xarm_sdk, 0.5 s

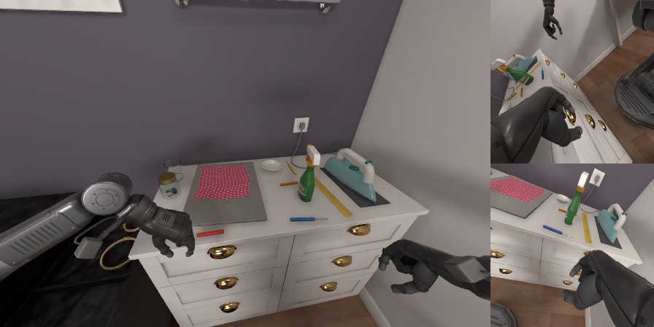R 330 -321 292, -1 27 -96, 100 -6 -3, 17, tips 15 24 124, 15 69 125, 6 44 74, -10 40 66, -21 39 60. L 364 182 293, 1 4 -100, -10 99 4, 17, tips 15 -24 124, 15 -69 125, 6 -44 74, -10 -40 66, -21 -39 60. Base. Camera 128 -1 707, 86 4 -51, 4 -100 -1
right.set_servo_cartesian([329.8, -321.3, 291.7, -178.4, -15.4, 86.3])
right.set_gripper_position(150)
right.move_thumb(14.8, 24.5, 124.2)
right.move_index(15.3, 69.0, 125.3)
right.move_middle(6.4, 43.8, 74.0)
right.move_ring(-9.8, 40.1, 66.2)
right.move_little(-21.3, 39.4, 59.5)
left.set_servo_cartesian([364.2, 182.3, 293.4, 177.7, 0.6, -174.3])
left.set_gripper_position(153)
left.move_thumb(14.9, -24.3, 124.3)
left.move_index(14.9, -69.3, 125.1)
left.move_middle(6.3, -43.8, 74.2)
left.move_ring(-9.9, -40.3, 65.9)
left.move_little(-21.3, -39.4, 59.9)
base.move(0.0, 0.0, 0.0)

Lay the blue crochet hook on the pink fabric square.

right.set_servo_cartesian([337.1, -318.0, 289.9, -178.0, -15.2, 86.2])
right.move_thumb(14.7, 24.4, 124.3)
right.move_index(14.6, 69.6, 125.7)
right.move_ring(-9.8, 40.1, 65.5)
right.move_little(-21.1, 39.4, 59.6)
left.set_servo_cartesian([371.9, 185.5, 289.3, 177.9, 0.1, -174.2])
left.set_gripper_position(151)
left.move_thumb(14.7, -24.3, 123.7)
left.move_index(14.6, -69.7, 125.1)
left.move_middle(6.2, -43.8, 74.2)
left.move_ring(-9.9, -40.3, 66.0)
left.move_little(-21.0, -39.4, 60.0)
base.move(113.4, 44.7, 4.3)
